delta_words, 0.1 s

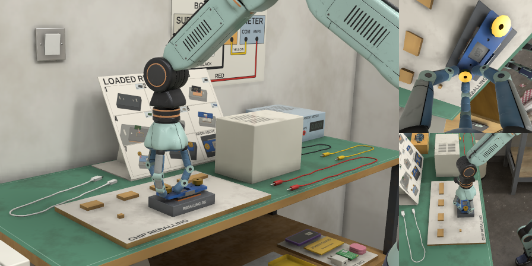R -65 379 1144, 1 100 0, 70 -1 -72, 30, tips 0 -23 147, 20 12 147, -19 12 147. Camera 445, 0 22 98, 100 -2 0

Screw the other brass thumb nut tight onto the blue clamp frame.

R right 0 ccw 2 close 1t500501500i500500500m500500500
